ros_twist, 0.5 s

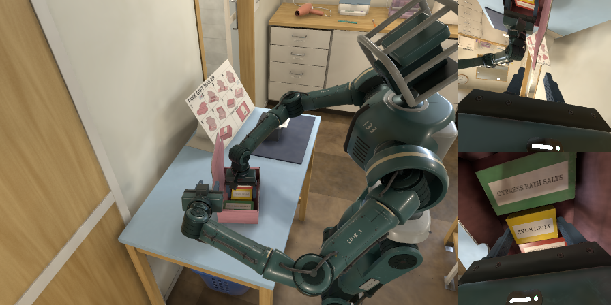R 506 -35 21, 0 0 -100, 99 11 0, 88. L 565 169 276, 10 -94 -33, 99 10 1, 40. Base. Camera 317 850 1019, 19 -74 -65, -98 -20 -6

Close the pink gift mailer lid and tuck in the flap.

right_twist: {linear: {x: 0.003, y: -0.023, z: 0.150}, angular: {x: 0.07, y: 0.01, z: 0.00}}
right_gripper: {position: 0.048}
left_twist: {linear: {x: 0.000, y: -0.003, z: 0.000}, angular: {x: 0.00, y: 0.00, z: 0.00}}
left_gripper: {position: 0.040}
cmd_vel: {linear: {x: 0.000, y: 0.000}, angular: {z: 0.000}}
